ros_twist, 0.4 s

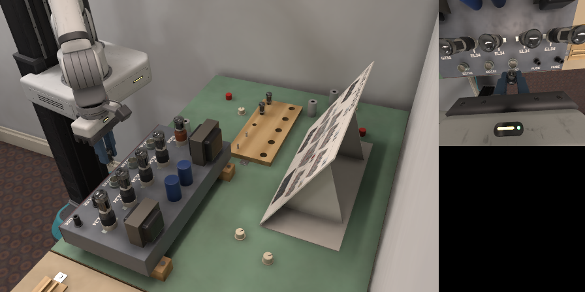R 468 -289 183, 0 1 -100, 15 -99 -1, 19. Base. Camera 1132 -745 795, -47 63 -62, 83 56 -6

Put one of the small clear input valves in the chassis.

twist: {linear: {x: 0.000, y: -0.009, z: -0.044}, angular: {x: 0.00, y: 0.00, z: 0.00}}
gripper: {position: 0.000}
cmd_vel: {linear: {x: 0.000, y: 0.000}, angular: {z: 0.000}}
